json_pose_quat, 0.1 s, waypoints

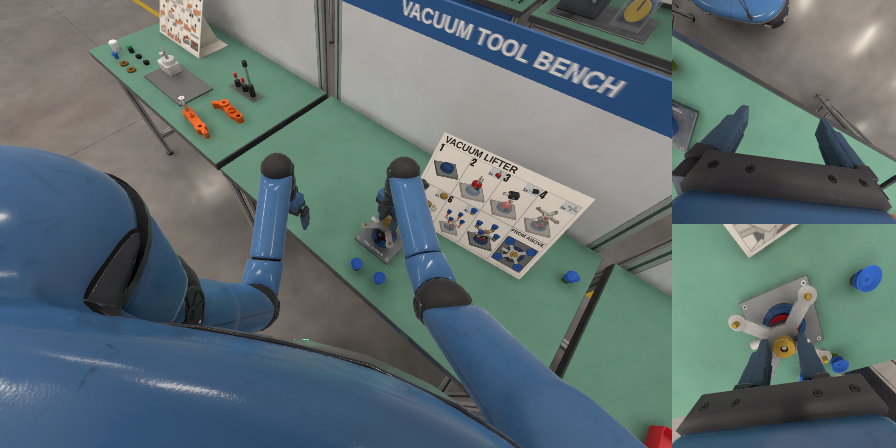R 575 58 112, 0 0 -100, -51 -86 0, 37. L 460 336 120, 0 0 -100, 0 100 0, 94. Base. Camera 93 27 851, 47 20 -86, 39 -92 0
{"right": {"position": [0.575, 0.058, 0.112], "rotation": [0.000, 0.964, -0.264, -0.001], "gripper": 0.037}, "left": {"position": [0.460, 0.336, 0.120], "rotation": [0.000, 0.000, -1.000, 0.000], "gripper": 0.094}, "base": [0.000, 0.000, 0.000]}

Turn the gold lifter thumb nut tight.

{"right": {"rotation": [0.001, 0.997, -0.081, -0.001], "gripper": 0.000}, "left": {"position": [0.460, 0.336, 0.121]}}
